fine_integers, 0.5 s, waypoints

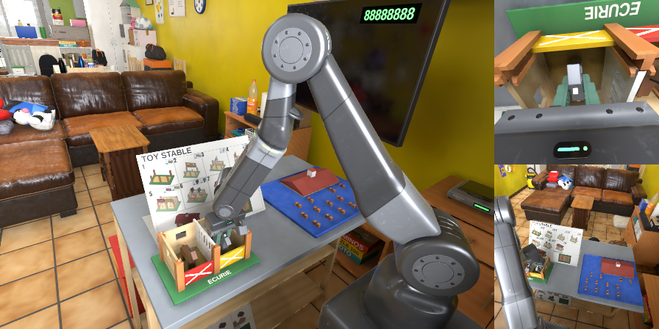R 500 190 812, 20 1 -98, -2 100 0, 19. Base. Camera -46 508 1383, 73 -53 -44, -57 -82 6
49988,18995,81170,-288,29412,80,1905,0,0,0

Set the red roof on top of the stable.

49973,18991,81070,-284,29433,57,4205,-9,-12,3
